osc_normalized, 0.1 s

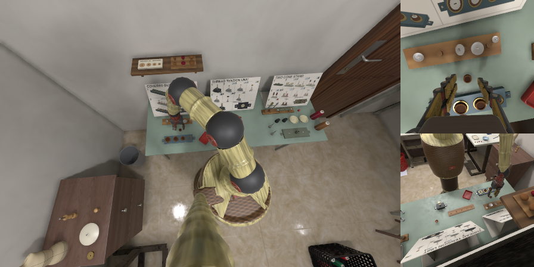R 524 284 53, 0 0 -100, -25 -97 0, 56. Base. Camera 35 187 1128, 35 -6 -93, -17 -99 0

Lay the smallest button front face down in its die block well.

[-0.002, 0.001, -0.022, 0.000, 0.000, 0.000, 0.15, 0.000, 0.000, 0.000]
